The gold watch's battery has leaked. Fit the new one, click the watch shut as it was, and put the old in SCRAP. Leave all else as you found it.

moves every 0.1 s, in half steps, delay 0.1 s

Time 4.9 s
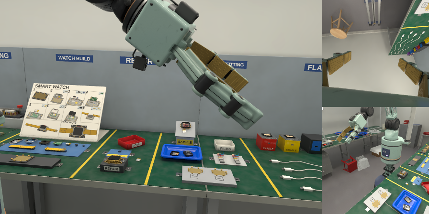C513 R544523349580559491522484596176e438361360

hold
B496500500
B485500500
B470500500
B457500501
B450500501
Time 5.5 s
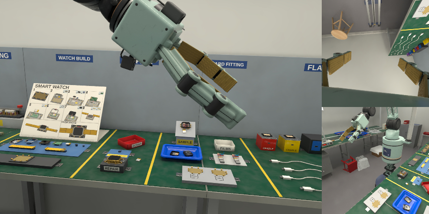C513 R532523350580559491522484596176e426361361

B447500501
B450500500
B457500500
B468500501
B482500501
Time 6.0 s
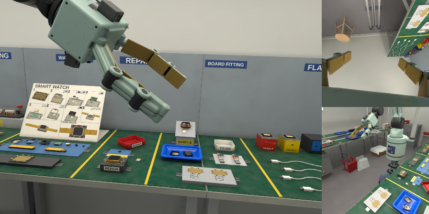C513 R507523353580559492522484596176e401361363

hold
hold
hold
hold
hold
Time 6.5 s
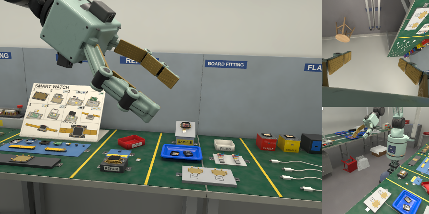C513 R506523353580559492522484596176e400361363

hold
R500510517512508501500
R498520536525518503500
R498528550532524504500
R494532555539526504500
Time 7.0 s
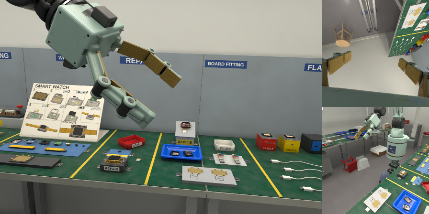C513 R506526360578562492533469589176e403362367

R492536564544530505500
R490538567545532506500
R485538571544534508500
R483540567544534508500
R482538569542534507500
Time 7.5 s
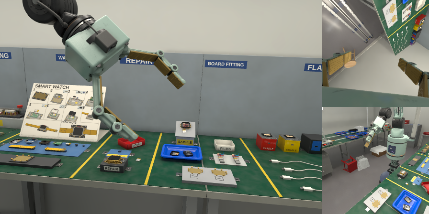C513 R502537378573568494560440553176e409366379

R479538569541534508500
R476538569540534510500
R474536568540536510500
R473536567538536509500
R468536566538536509500
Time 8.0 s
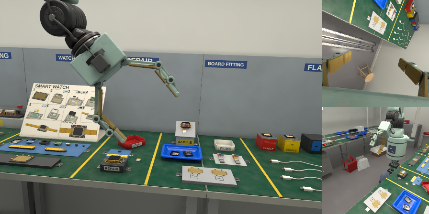C513 R496547397567574495575433503176e413369393

R466538567538538509500
R464536565537540510500
R462536564534540511500
R459534562534540511500
R456534562533540509500
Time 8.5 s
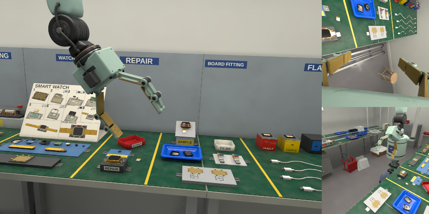C513 R485557415560580496569446452176e414374408

R453534560533540509500
R452534559533542509500
R450532558530542510500
R447532558529542511500
R447534555529544511500
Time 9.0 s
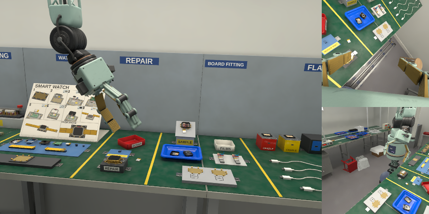C513 R471567431552585497543470415176e412378424

R445532551528546509500
R443530550526544509500
R447528545523540509500
R453524537521536508500
R457520531517530507500
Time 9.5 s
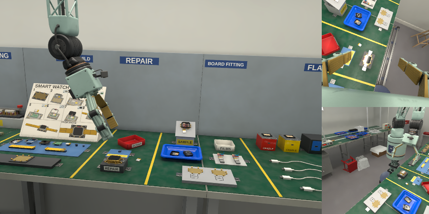C513 R457575444546589496503493400176e408382438

R465516524512524507500
R479510515509514504500
R492504507
R499500502
R500500500500500503500
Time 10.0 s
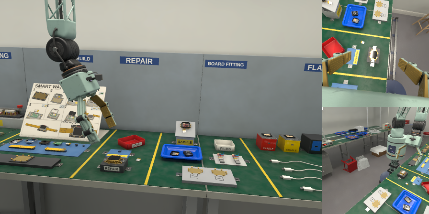C513 R452577448543590496491500400176e406383442

hold
R500500500
hold
hold
hold
R512512501500500500460
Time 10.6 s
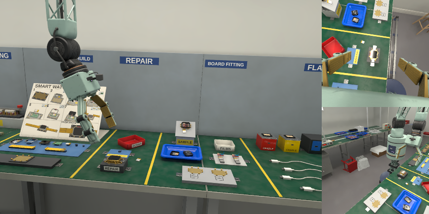C513 R452577448543590496491500400176e406383442

R525526503500500500460
R535548506501500498460
R534560505500500497460
R524560505500500497460
R512550504501500498460
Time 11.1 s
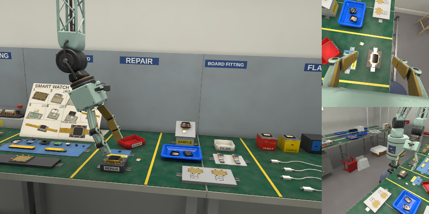C513 R459590449543590495490499400123e419396449

R502536501501498498460
R500524500501498498460
R498512499500500500461
R498506499
R500502500
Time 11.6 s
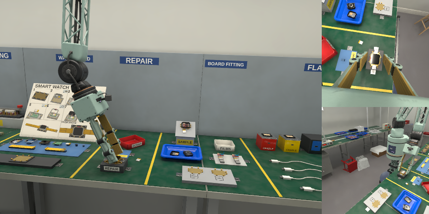C513 R460596449544590496491500400055e423402453

hold
hold
hold
hold
R500500500500500500470
hold
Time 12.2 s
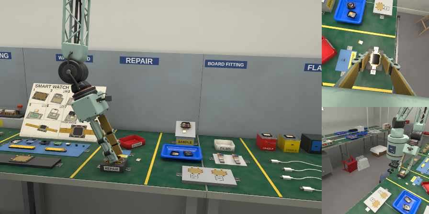C513 R460596449544590496491500400055e423402452

hold
hold
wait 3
R499494502
R499490502
R499484502
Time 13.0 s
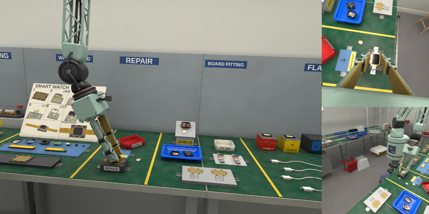C513 R460596449544590496491500400041e423402452

R499476502
R507468500
R520474497
R551490495
R572502494
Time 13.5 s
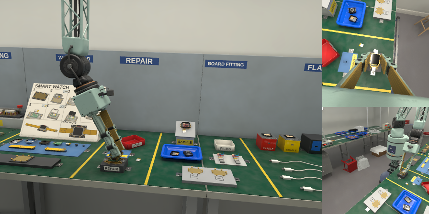C513 R465591448543590496491499400041e422397446

R585520493
R579534494
R561546495
R538554496
R518546499
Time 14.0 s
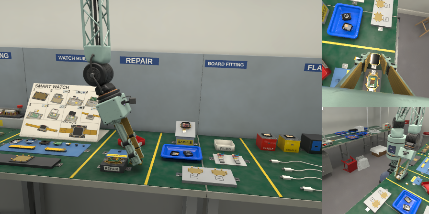C513 R483601447542590495491499400041e436407443

R503532500
R496516499
R497506500
R499502502
hold
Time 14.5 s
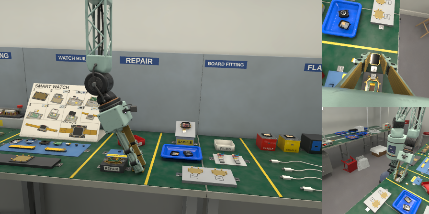C513 R484605447544590496491500400041e439411445

hold
R500500500
hold
hold
hold
R500500500500500500511
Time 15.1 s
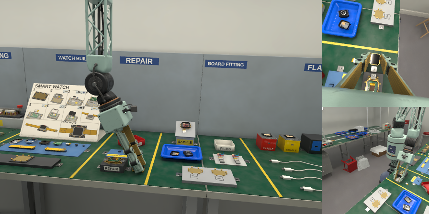C513 R484605447544590496491500400041e439411445

hold
hold
hold
hold
hold
R500494500
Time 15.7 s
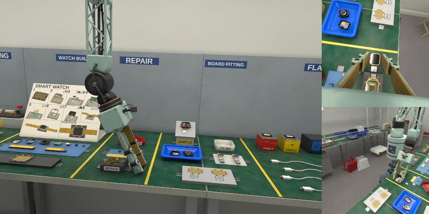C513 R484605447544590496491500400052e439411445

R500478500
R493458500
R473438503
R449436505
R422454507
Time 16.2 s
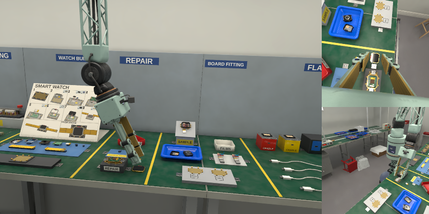C513 R478593447544590496491500400052e429400442

R415480507
R425500507
R450508503
R474508501
hold
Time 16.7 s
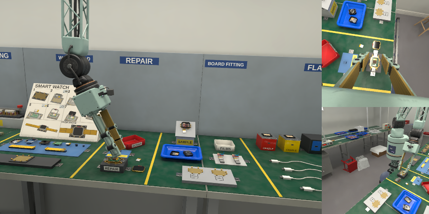C513 R461591449544589496491500400052e420397449

R498502499
hold
hold
R500510500500500500475
R500522500
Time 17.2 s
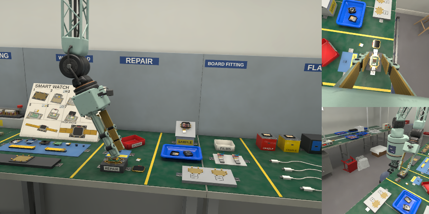C513 R461592449544590496491500400052e421398449

R500524500
R500518500
R499510502
R499506502
hold
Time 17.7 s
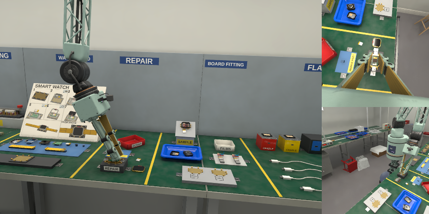C513 R461596449544590496491500400027e423402452

hold
R501502498500500500490
R501502498500500500490
R500502500500500500490
R500502500500500500494
R502500501500500500493
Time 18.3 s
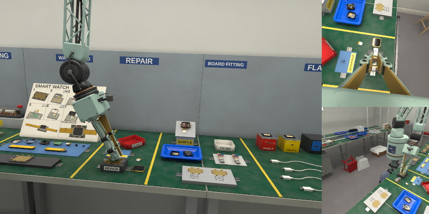C513 R461596449544590496491500400017e424402452

hold
R502498501500500500494
R502486507
R510476517
R525480543
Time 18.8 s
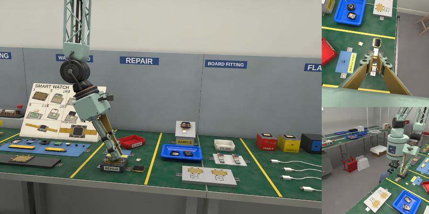C513 R462594450544590496491500400016e422399451

R540490570
R549498586
R552504591
R553514589
R551524585
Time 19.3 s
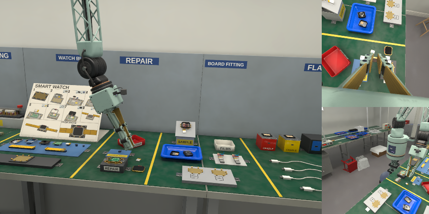C513 R473593470543590494490498401016e419403457

R544534572
R534544558
R522542534
R509534512
R502518501
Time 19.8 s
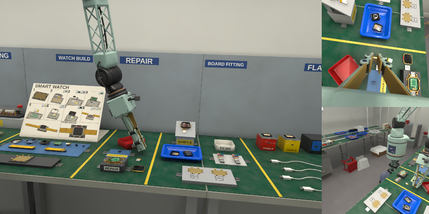C513 R482604485543590494490499400016e424415466

R501508498
hold
hold
R498500499
hold
